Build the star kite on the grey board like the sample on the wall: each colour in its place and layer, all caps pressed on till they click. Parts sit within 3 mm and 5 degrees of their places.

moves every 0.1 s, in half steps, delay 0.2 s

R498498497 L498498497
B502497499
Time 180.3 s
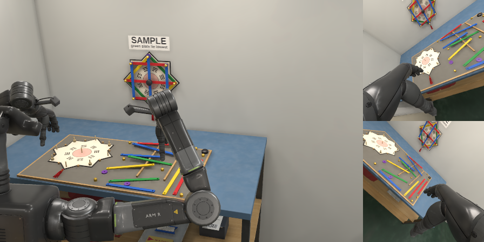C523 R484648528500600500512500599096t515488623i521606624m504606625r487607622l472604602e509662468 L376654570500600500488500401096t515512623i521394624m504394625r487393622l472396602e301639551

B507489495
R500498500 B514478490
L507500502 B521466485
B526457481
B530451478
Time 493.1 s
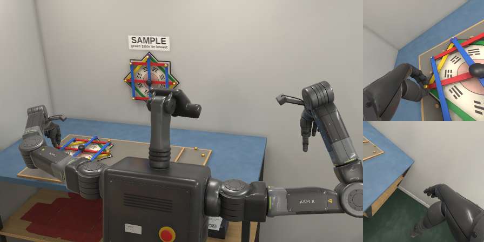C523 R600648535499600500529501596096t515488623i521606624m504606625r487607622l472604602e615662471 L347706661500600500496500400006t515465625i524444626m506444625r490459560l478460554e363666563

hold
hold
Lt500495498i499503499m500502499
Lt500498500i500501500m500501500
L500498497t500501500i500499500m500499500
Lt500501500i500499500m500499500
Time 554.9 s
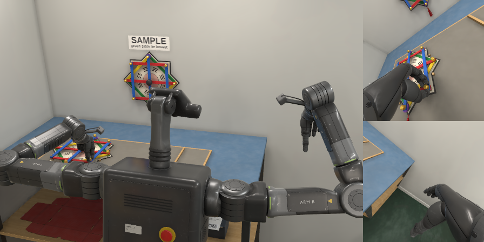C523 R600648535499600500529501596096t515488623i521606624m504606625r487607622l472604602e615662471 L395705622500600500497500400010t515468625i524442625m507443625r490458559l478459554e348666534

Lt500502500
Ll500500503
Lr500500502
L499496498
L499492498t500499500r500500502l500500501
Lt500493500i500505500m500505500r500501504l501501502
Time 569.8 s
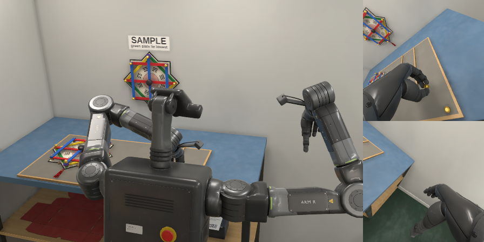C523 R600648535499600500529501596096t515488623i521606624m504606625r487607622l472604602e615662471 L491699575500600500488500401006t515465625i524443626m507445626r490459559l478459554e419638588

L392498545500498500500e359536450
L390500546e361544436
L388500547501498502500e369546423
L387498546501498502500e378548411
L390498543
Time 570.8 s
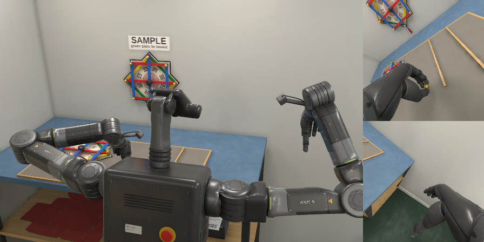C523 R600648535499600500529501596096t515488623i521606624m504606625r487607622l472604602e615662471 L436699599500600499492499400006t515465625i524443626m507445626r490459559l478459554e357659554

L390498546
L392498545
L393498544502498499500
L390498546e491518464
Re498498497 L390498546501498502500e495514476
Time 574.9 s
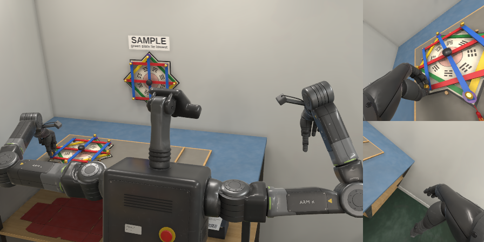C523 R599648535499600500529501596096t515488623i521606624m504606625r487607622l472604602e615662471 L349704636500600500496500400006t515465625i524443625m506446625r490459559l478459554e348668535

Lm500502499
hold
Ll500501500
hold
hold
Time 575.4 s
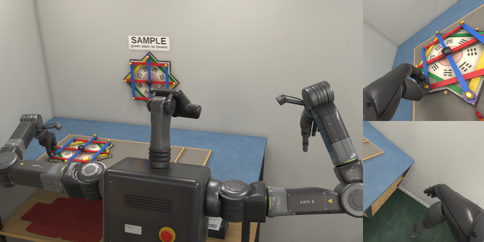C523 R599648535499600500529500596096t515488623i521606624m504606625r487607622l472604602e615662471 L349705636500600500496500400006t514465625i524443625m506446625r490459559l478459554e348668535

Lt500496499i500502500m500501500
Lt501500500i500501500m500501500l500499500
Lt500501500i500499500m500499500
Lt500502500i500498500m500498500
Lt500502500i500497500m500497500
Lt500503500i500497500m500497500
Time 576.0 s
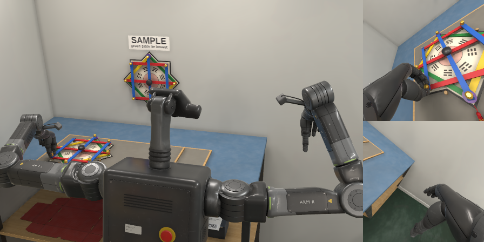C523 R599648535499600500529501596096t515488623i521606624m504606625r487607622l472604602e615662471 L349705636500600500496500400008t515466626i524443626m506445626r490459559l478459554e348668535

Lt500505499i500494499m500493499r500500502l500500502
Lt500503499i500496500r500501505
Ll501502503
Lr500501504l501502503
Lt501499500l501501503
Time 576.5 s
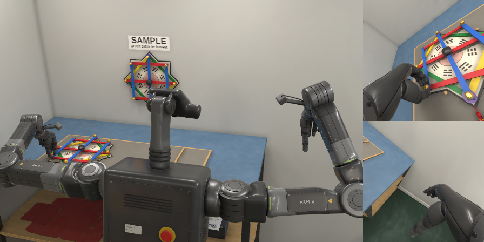C523 R599648535499600500529501596096t515488623i521606624m504606625r487607622l472604602e615662471 L349705636500600500496500400019t514471625i524436625m506438625r490459561l478459555e348668535

L502494499r500500502
L502492499t500494500i500506500m501504501l500500502
L502492499t500494500
Lt500494500i500507500m500505500
Lt500495500i499507500m500506500
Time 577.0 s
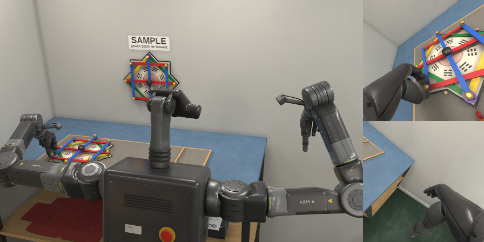C523 R599648535500600500529501596096t515488623i521606624m504606625r487607622l472604602e615662471 L350705636500600500496500400017t515470625i524437626m506437625r490460566l479461559e348668535

Lt500500499i499507500m500506500
Lt500500499i499502499m500505500
L502500499t501493498i499505498m500502499
L500504497t502485496i499507497m499503497r500500498l500500498
L500508497t502479494i498510497m499506496r500500497l501500497
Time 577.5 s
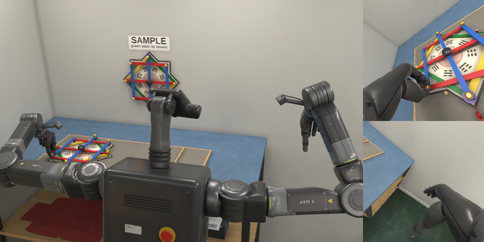C523 R599648535499600500529501596096t515488623i521606624m504606625r487607622l472604602e615662471 L350704636500600500496500400007t514467625i524445626m507445626r490460566l479461560e348668535

L499510498t502483495i498509497m499506497
L500514500t503482494i497510496m500506497r500500497l501499497
L498518501t504481493i497511495m500507496r500500497
L498518501t504480493l500500498
Lr500500497l500500498
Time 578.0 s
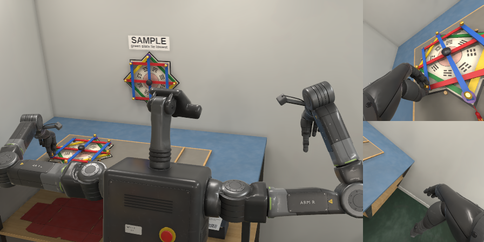C523 R600648535499600500529500596096t515488623i521606624m504606625r487607622l472604602e615662471 L350705636500600500496500400003t514464624i524446626m506445625r490460563l479460557e348668535

Li498510496m500507497l500500498
hold
Lr500499498l500499498
hold
L500508500t504482494i497508497m499506498r499499498
L500502500t503487496i498506498m500504499
L500502500t501496499i499502499m500502499r500500501
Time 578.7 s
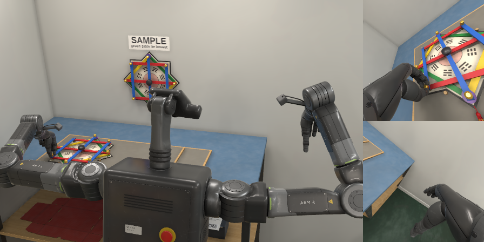C523 R600648534499600500529500596096t515488623i521606624m504606625r487607622l472604602e615662471 L350705636500600501496501400004t514464625i525446625m506445624r491459558l479459552e348668535

Lt500501500i501500500m500500499l500500501
Lt500501500i500499500m500499500
Lt500501500i500498500m500498500
Lt500502499m500497500
Lt500505499i500492499m500493500r500500501l500501501
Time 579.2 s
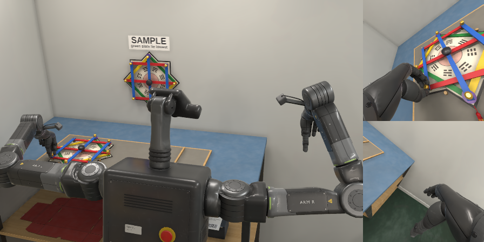C523 R600648535499600500529500596096t515488623i521606624m504606625r487607622l472604602e615662471 L350705636500600500496500400007t514467625i525445626m506445624r490459558l478459553e348668535

Lt501508500i500487500m500489501r500500502l501502503
Lt501504500i499487499m500492501
Li499491500m500497501r500500502l501501503
Li498495500r500500502l500500502
Li500502501l500500502
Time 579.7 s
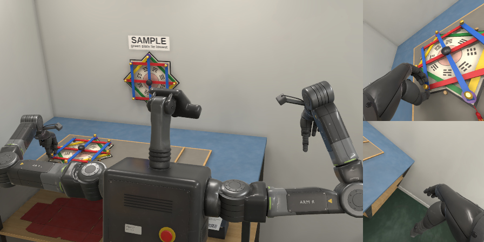C523 R599648535499600500529500596096t515488623i521606624m504606625r487607622l472604602e615662471 L350706636500600500496500400024t514473624i525434625m506434625r490459560l479461555e348668535

Lt500496500i500500501m500503500r500500505l500500503
Lt500495500i500503500m500505500
Li500505500m500505500
Lt500497500m500505500
Lt500497500i500505500m500505500
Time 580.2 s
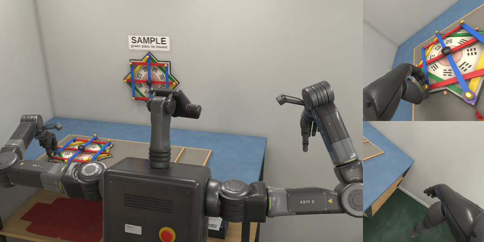C523 R599648535499600500529501596096t515488623i521606624m504606625r487607622l472604602e615662471 L350706636500600500496500400018t515468624i523432625m506439625r491459566l479461559e348668535

Lt500497500i500506500m500505500
Lt500499500i500506500m500505500
Lt500501500i500506500m500505500
Li500506500m500500499
Li500506500
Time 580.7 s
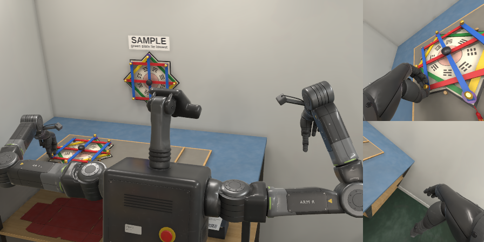C523 R600648535499600500529501596096t515488623i521606624m504606625r487607622l472604602e615662471 L350705636500600500496500400010t515467624i524440626m506444626r491459566l479461559e348668535

L500498497i500506500
L500496497t500498500i500503499m500501500
L500492497t501494498i499503498m500503499r500500499l500500499
Lt501489497i498505497m500505498r499500497l500500497
L500492500t501492498l501500497
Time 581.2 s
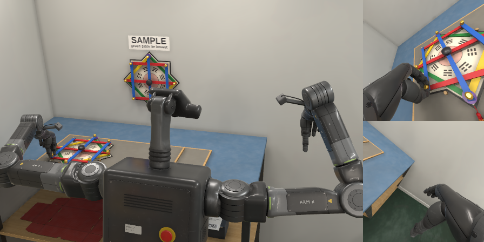C523 R599648535499600500529501596096t515488623i521606624m504606625r487607622l472604602e615662471 L350705636500600500496500400008t515467624i524444626m506444625r491459566l479461559e348668535

Lr500500497
Lr500500497l501499498
Ll501500498
Lt501492498r500500497l500500498
Lr500500497l500500498
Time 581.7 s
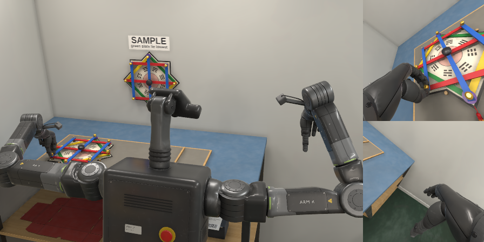C523 R599648535500600500529501596096t515488623i521606624m504606625r487607622l472604602e615662471 L350705636500600500496500400006t515466624i524445625m506445625r490459561l479460555e348668535

L500500497l500500498
L500504497t500491497r500499497l500499498
L500506497t500496499i500503499m500502499r500500499l500500499
Lt500501500i500501500m500501500r500500501l500500501
Li500499500m500499500
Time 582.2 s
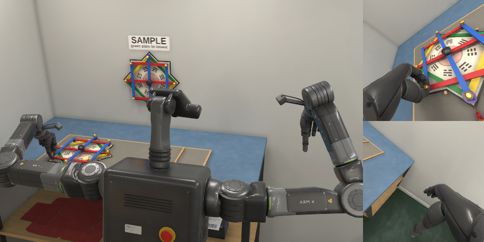C523 R599648535500600500529501596096t515488623i521606624m504606625r487607622l472604602e615662471 L350705636500600500496500400006t515466624i524444625m506445625r490459558l479460552e348668535

Lt500502500i499498500m500498500
Lt500502500i500497500m500497500
Lt500503500i500497500m500497500
Lt500504500i500491500m500491500r500500502l500500502
Lt500502500i500490500m500493500r500500504l500500503
Li500491500r500500504l500500503
Li500494500r500500504l500500503
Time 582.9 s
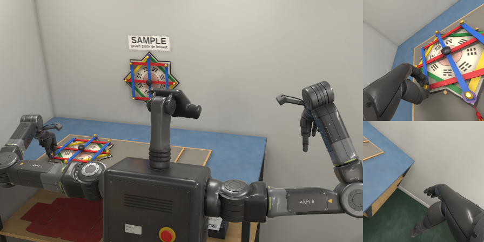C523 R599648535499600500529501596096t515488623i521606624m504606625r487607622l472604602e615662471 L350706636500600500496500400015t514470624i524440625m507440625r490460560l478460554e348668535

L500492500
L500482500i500498500r500500502
L502468499i500502500l501500501
L502458499i500504500
L502458499
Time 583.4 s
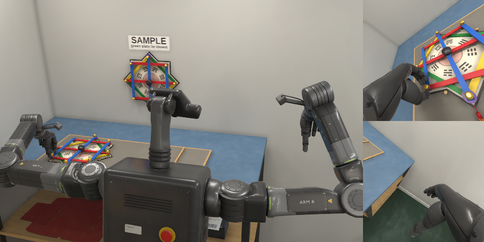C523 R599648535500600500529501596096t515488623i521606624m504606625r487607622l472604602e615662471 L349704636500600500496500400023t515471624i524431625m507435625r490460565l478460558e348668535

L502468499l500500501
L502482499i500501500
hold
hold
hold
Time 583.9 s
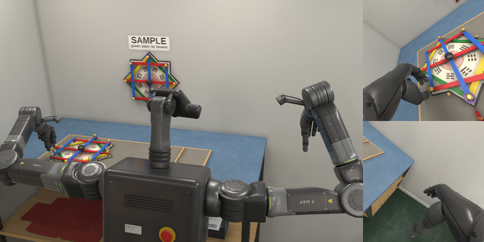C523 R599648535499600500529501596096t515488623i521606624m504606625r487607622l472604602e615662471 L350697636500600500496500400021t515471624i524435625m507435625r490460566l479461559e349667536

B498504500
B493514500
B487528500
B482540500
L489502498 B478549500
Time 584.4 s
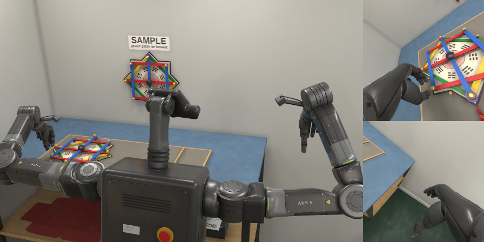C523 R595649534499600500529501596096t515488623i521606624m504606625r487607622l472604602e609662470 L345696635499600500496500400021t515471624i524435625m507435625r490460566l479461560e343667536

B477550500
B478546500
L507494500500500500500 B483536500
B490522500
hold
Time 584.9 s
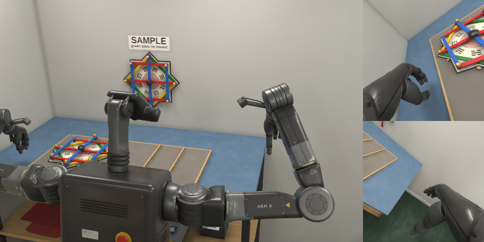C523 R565647530500600500529500596096t515488623i521606624m504606625r487607622l472604602e583662466 L316697631500600500496500400021t515471624i524435625m507435625r490460566l479461560e316667532

hold
hold
hold
hold
hold
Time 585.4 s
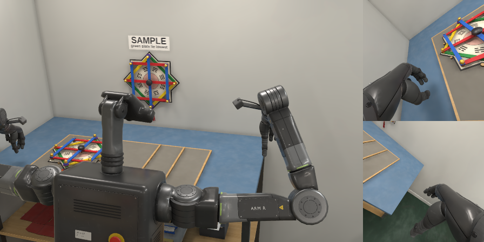C523 R566649530499600500529501596096t515488623i521606624m504606625r487607622l472604602e581662466 L316696631500600500496500400021t515471624i524435625m507435625r490460566l479461560e314667532

hold
hold
L517498493t500501500i500499500m500499500
L534498485
L557498476
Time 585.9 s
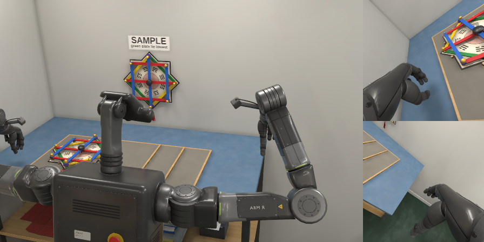C523 R565648530500600500529500596096t515488623i521606624m504606625r487607622l472604602e580662466 L315696631500600500497500400021t515471624i523435625m507435625r490460566l479461560e314667532

L576498469500502500500
L593500461
L602500457
L608498455
L608500455499502498500
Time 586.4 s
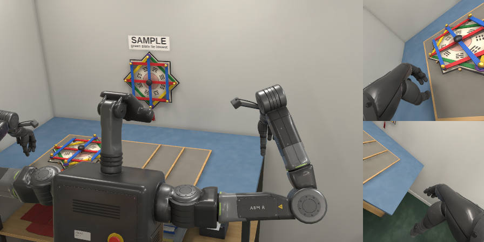C523 R565648530500600500529501596096t515488623i521606624m504606625r487607622l472604602e580662466 L333697624500600500496500400023t514472624i524434625m507434625r490460566l479461560e313668527

L607500456
L607500456
L607500456500502500500
L607500456
L607500456
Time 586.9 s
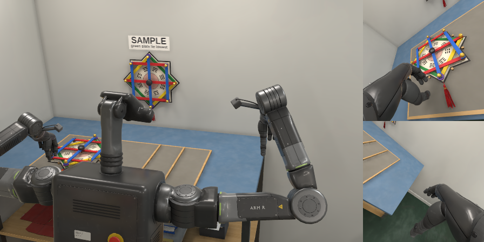C523 R565648530500600500529501596096t515488623i521606624m504606625r487607622l472604602e580662466 L360697613500600500495500400023t514472624i524434625m507434625r490460566l479461560e313668526

L607502456499502498500
L607500456
L608500455e533476575
Re503500500 L607500456498502501500e542468584
L607500456500504500500e551464587
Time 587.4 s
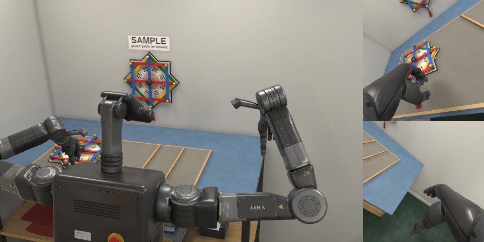C523 R565648530499600500529501596096t515488623i521606624m504606625r487607622l472604602e580662466 L388698602500600500494500400023t514472624i524434625m507434625r490460566l479461560e316665538

L605502457e564462590
L607500456
L606500455
L607500453499502498500
L607500456
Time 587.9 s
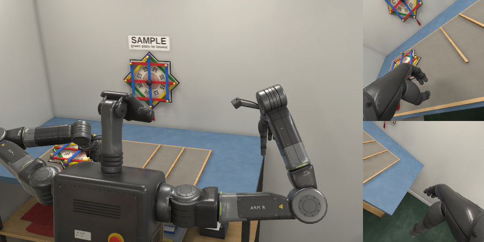C523 R565648530499600500529500596096t515488623i521606624m504606625r487607622l472604602e580662466 L415698591500600501492501400023t514472624i524434625m507434625r490460566l479461560e331656560

L608500455500502500500e632464575
L604500456500502500500e633466559
L604500456e638472545
L606500455e641474533
L607500453499502498500e637456514
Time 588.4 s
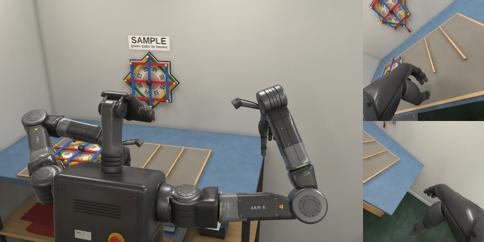C523 R565648530499600500529501596096t515488623i521606624m504606625r487607622l472604602e580662466 L442699580499600500491500400023t514472624i524434625m507434625r490460566l479461560e362647580

L606500455e632458500
L604498456500502500500e628474492
L606498455e628492488
L604500456500502500500e622498480
L601500458e610498474
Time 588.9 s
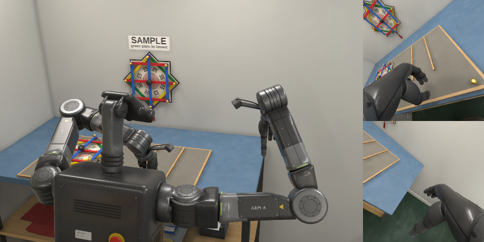C523 R565648530499600500529501596096t515488623i521606624m504606625r487607622l472604602e580662466 L472699568499600500489500401023t514472624i524434625m507434625r490460566l479461560e403639583

L595502460500502497500
L575512467500502497500
L554526475
L528530487
L510526493e518530501
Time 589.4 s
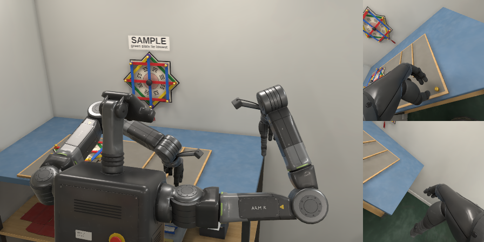C523 R565648530499600500529501596096t515488623i521606624m504606625r487607622l472604602e581662467 L494702559499600500488500401023t514472624i524434625m507434625r490460566l479461560e426641577

L499514498
L497506500
hold
hold
hold
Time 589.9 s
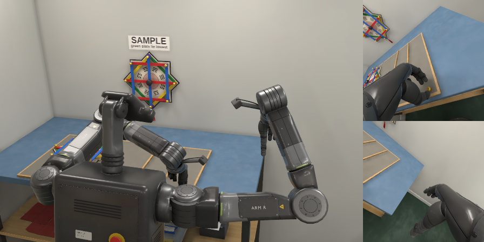C523 R565648530499600500529501596096t515488623i521606624m504606625r487607622l472604602e581662467 L496706558500600500488500401023t514472624i524434625m507434625r490460566l479461560e428645577

hold
hold
L496498498
L494498499
L494498499
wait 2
L496506498
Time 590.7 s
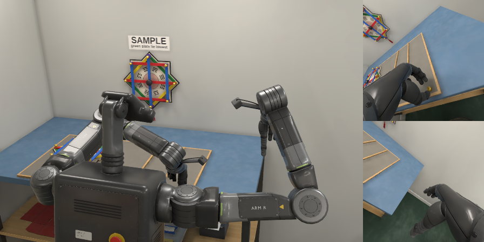C523 R565648530499600500529501596096t515488623i521606624m504606625r487607622l472604602e581662467 L495706558500600500488500401023t514472624i524434625m507434625r490460566l479461560e428645577

L495514496
L495520496
L496522498
L497518500
L497510500
hold
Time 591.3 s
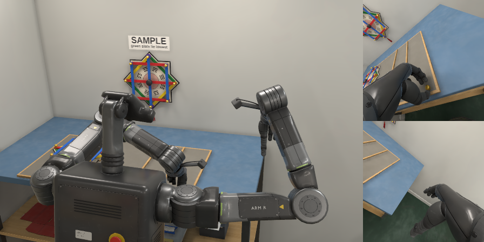C523 R565648530499600500529501596096t515488623i521606624m504606625r487607622l472604602e581662467 L495711558500600500488500401023t514472624i524434625m507434625r490460566l479461560e429647578

L498500497
Lt501497500i500502500m500502500
Lt501495500i500504500m500504500
Lm500504500
Lt501500500i500505500m500504500
Li500506500m500504501
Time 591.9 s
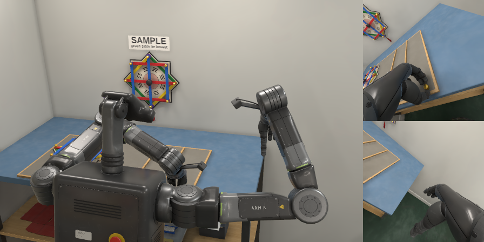C523 R565648530499600500529501596096t515488623i521606624m504606625r487607622l472604602e581662467 L495711558500600500488500401022t515472625i524434625m507436625r490460566l479461560e429648578

Li500506500m500504501
L499498498i500507500m500505500
L498486497i500508499m500506499
L498472497500502500500i500509499m500506500
L497464500t499500500i500507499m500505500
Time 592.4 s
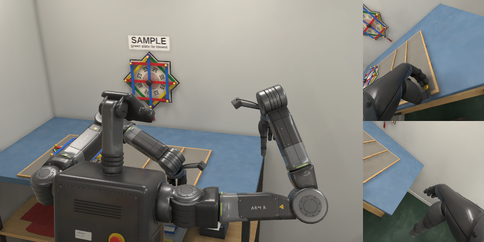C523 R565648530499600500529501596096t515488623i521606624m504606625r487607622l472604602e581662467 L495711558500600500488500401014t515472625i524440626m507443626r490460566l479461560e429647578

L497468500t500495499i499502499m500501499
L499478498t500491498i499502499m499502498r500500497l500500498
Lt500494500i500501500m500501500r499500500l500501500
Lt500496501r500500501
L497498500t500498501r500500502
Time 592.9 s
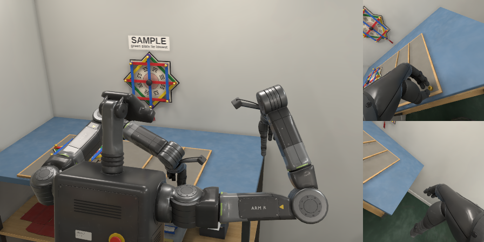C523 R565648530499600500529501596096t515488623i521606624m504606625r487607622l472604602e581662467 L495705558500600500487500401004t515467624i523448625m506448624r490460565l479461559e428644577

Lt500495500i500501500
Lt500494500
Lt500495500
L499490498t500497499i499502500m500502499
L499478498t500493497i499504499m499504498r500500498l500499498
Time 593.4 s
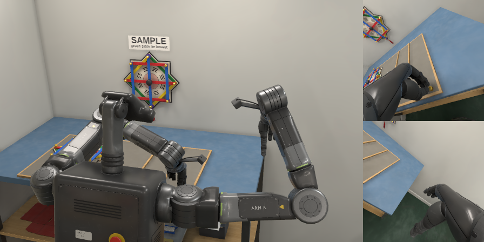C523 R565648530499600500529501596096t515488623i521606624m504606625r487607622l472604602e581662467 L495705558500600500487500401000t515460625i524449625m507449625r490460566l478462560e427644577

L497470500500504500500t500495498i499503499m499502499l501499499
L497474500500508500500t500502499i501493501m500495500r500500499
L497482500500516500500t500510500i500488500m500487500r500500501l500500501
L499492498500524500500t500512500i500487500m500487500
L497498500500530500500t500510501i500490500m500490501r500500501e477498509
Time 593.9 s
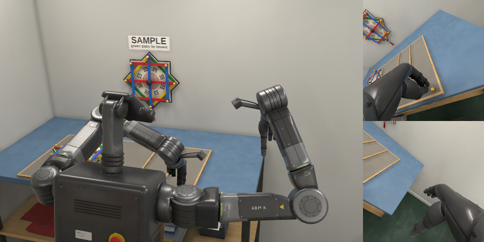C523 R565648530499600500529501596096t515488623i521606624m504606625r487607622l472604602e581662467 L495700558500600500484500401000t515460624i524447626m506448625r490460565l479461558e425642578

L497498500500534500500i500495500
L496498498500538500500m500498500
L496498498499538498500
L497498500499538498500
L498498501500538500500
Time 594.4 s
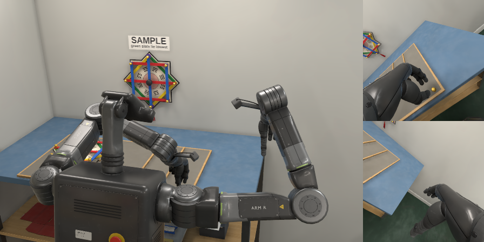C523 R565648530499600500529501596096t515488623i521606624m504606625r487607622l472604602e580662466 L495699558499600500456500410021t515471625i524435626m506435625r490460566l478461559e418643581

L499498498500540500500e468506511
L499498498499540498500
L497496500500540497500
L497498500500538500500
L497498500500538500500
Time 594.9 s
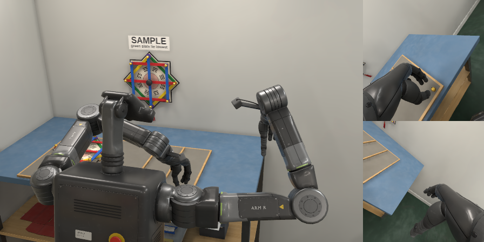C523 R565648530499600500529501596096t515488623i521606624m504606625r487607622l472604602e580662466 L495699558500600500431500428021t515471625i524435626m506435625r490460566l478461559e411645583

L499498498499538498500
L497498500499536498500
L497498500500532500500
L497506500500526500500e484508505
L498520497500520500500
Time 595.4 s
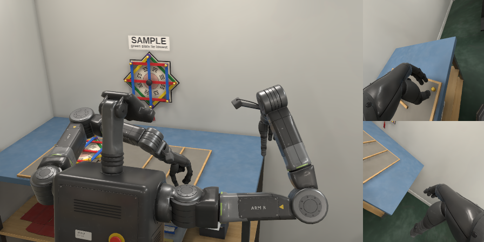C523 R565648530499600500529501596096t515488623i521606624m504606625r487607622l472604602e580662466 L495700558500600500411500455021t515471625i524435626m506435625r490460566l478461559e403649586

L497528500500514500500
L497528500
L497520500
hold
hold
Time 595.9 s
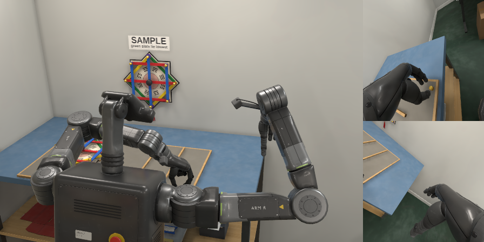C523 R565648530499600500529501596096t515488623i521606624m504606625r487607622l472604602e581662467 L495704558500600500405500470021t515471625i524435626m506435625r490460566l478461559e401653587

L499498498
hold
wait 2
L499506498
L500514497
L500520497
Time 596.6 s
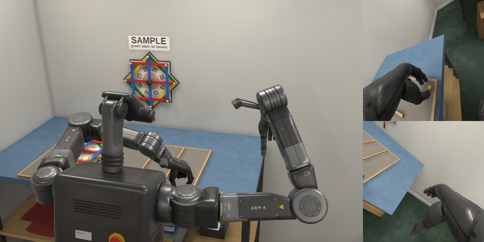C523 R565648530499600500529501596096t515488623i521606624m504606625r487607622l472604602e581662467 L495706558500600500405500469021t515471625i524435626m506435625r490460566l478461559e401654587

L499520498
L499518498
L499512498
hold
L497500500
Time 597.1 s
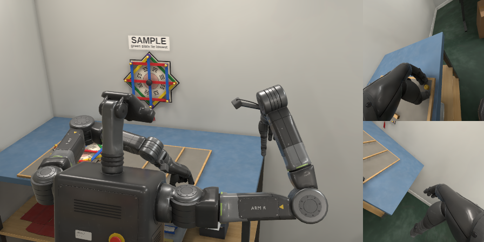C523 R565648530499600500529501596096t515488623i521606624m504606625r487607622l472604602e581662467 L496711558500600500405500469021t515472625i524435626m506435625r490460566l478461559e402657588

Lt500496500i500503500m500502500
Lt500494500i500505500m500505500
Li500506500
Lt500493499i500506500m500505500
L500498500t500492499i500506500m500505500
L500486500t500491499i500506500m500505500
